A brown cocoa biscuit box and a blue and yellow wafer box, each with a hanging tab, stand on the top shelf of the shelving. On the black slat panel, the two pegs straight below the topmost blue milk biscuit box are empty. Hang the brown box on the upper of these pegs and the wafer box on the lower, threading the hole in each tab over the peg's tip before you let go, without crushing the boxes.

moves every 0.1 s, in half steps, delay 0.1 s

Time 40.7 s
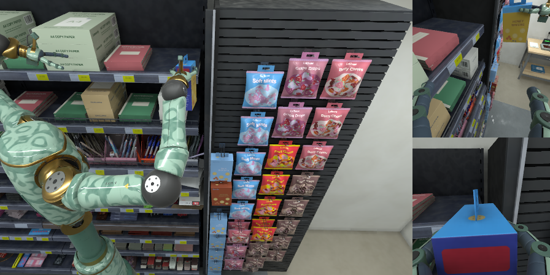C538 R488576433511501599599496489042t500470596i500523597e478604337 L385573444588539526527503404083t500550596i500451597e302600447

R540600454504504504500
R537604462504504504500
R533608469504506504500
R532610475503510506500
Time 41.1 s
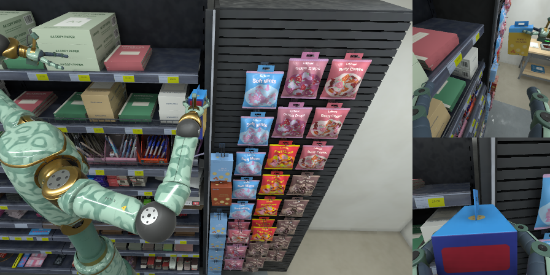C538 R498599423514497599599499486042t500470596i500523597e476615323 L385573444588539526527503404083t500550596i500451597e302600446

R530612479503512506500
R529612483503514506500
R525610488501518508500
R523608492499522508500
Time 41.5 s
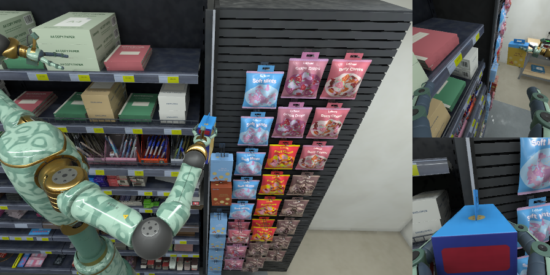C538 R505624419524497597597504476042t500470596i500523597e474623318 L385573444588539526527503404083t500550596i500451597e302600446

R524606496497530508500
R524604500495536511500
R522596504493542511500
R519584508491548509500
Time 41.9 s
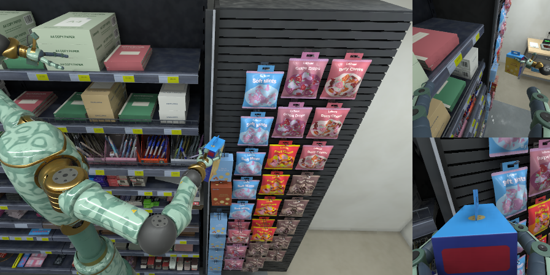C538 R511648419547502588588510453042t500470596i500523597e475626322 L385573444588539526527503404083t500550596i500451597e302600446

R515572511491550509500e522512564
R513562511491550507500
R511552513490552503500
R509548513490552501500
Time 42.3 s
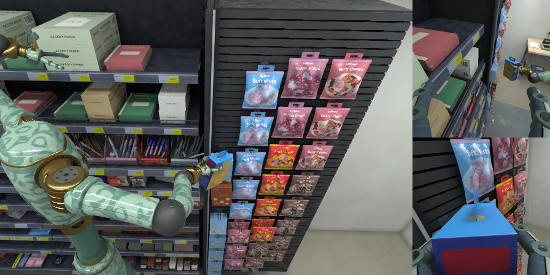C538 R516664421576511564563510423042t500470596i500523597e480630335 L385573445588539526527503404083t500550596i500451597e302600446

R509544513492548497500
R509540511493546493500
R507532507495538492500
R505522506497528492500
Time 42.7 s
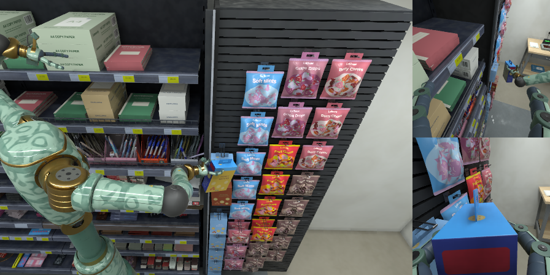C538 R518675424594512532532503405042t500470596i500523597e480637353 L385573445588539526527503404083t500550596i500451597e302600446

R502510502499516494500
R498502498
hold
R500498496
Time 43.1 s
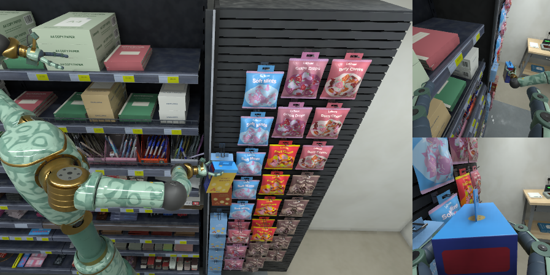C538 R519677425597509522522501402042t500470596i500523597e479641360 L384573445589539526527503404083t500550596i500451597e302600446

hold
R500500498 L500502498
R498506498e500510502 L498508498e502508502
R498514496e500520498 L498514496e502516502
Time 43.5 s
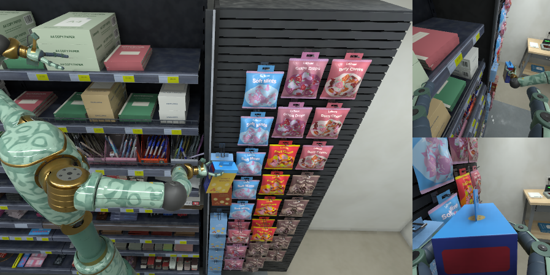C538 R519677425597509522522501403042t500470596i500523597e479641360 L385574445589539526527503404083t500550596i500451597e302600447

R498520496e500528498 L498520496e500520500
R500526496e498532498 L498526496e500526500
R500532496e498538500 L498532496e500532500
R500536498e498544500 L500538496e500538502
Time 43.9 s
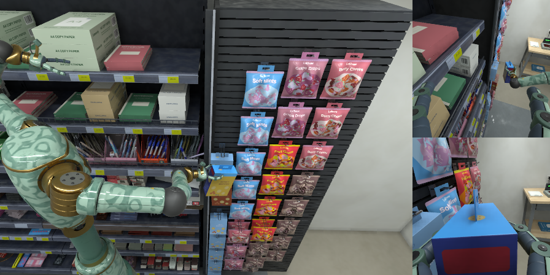C538 R519682424597509522522501403042t500470596i500523597e478647360 L384578445589538526527503404083t500550596i500451597e302605447

R498542498e498548500 L500544496e502544504
R498548498e498550502 L498550496e503550506
R500548498e498550502 L498548496e500548504
R500540496e498546500 L498540496e500542500
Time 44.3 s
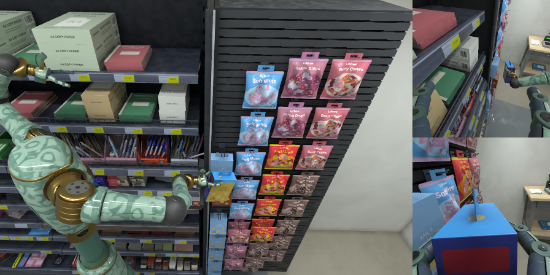C538 R519693425597509522522501403042t500470596i500523597e478657359 L385590445589539526527503404083t500550596i500451597e303615448

R498538496e498544500 L498540496e500540500
R498536496e498542500 L498538496e500538500
R498534498e500538500 L500534496e502534500
R500538498e500542502 L500538496e502538502
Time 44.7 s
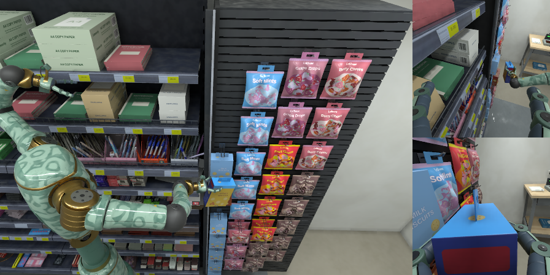C538 R519701424597509522522501403042t500470596i500523597e478667359 L384598445589538526527503404083t500550596i500451597e303624448

R500538498e500544500 L498538498e500540500
R498538498e500544500 L498538498e500540498
R498540496e500546500 L498542496e500542500
R500542496e498546500 L498544496e500544502
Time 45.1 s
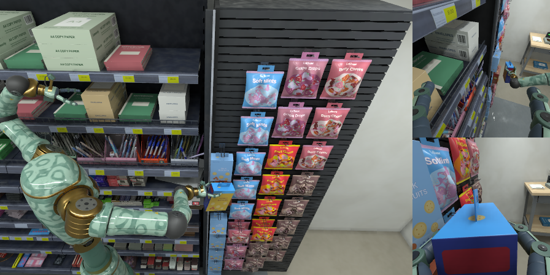C538 R519710425597509522522501403042t500470596i500523597e478677359 L385607445588539526527503404083t500550596i500451597e303633448

R500540496e498544500 L500540496e500540502
R498538498e500542502 L500538496e502536502
R500536498e500540500 L500538496e502538500
R500536498e500542500 L498536498e500538498
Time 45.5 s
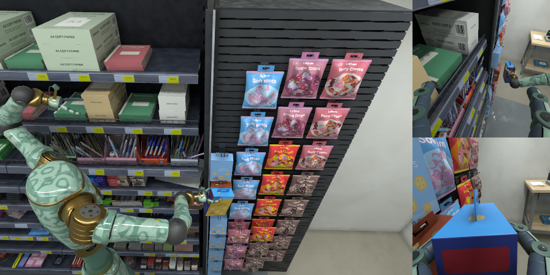C538 R519721425597509522522501403042t500470596i500523597e477687359 L385617445589539526527503404083t500550596i500451597e303642448

R498536496e500542500 L498536496e500538498
R498540496e500544500 L498540496e502540502
R500540498e500544500 L500540496e502540502
R500540498e500544502 L500542498e502542502
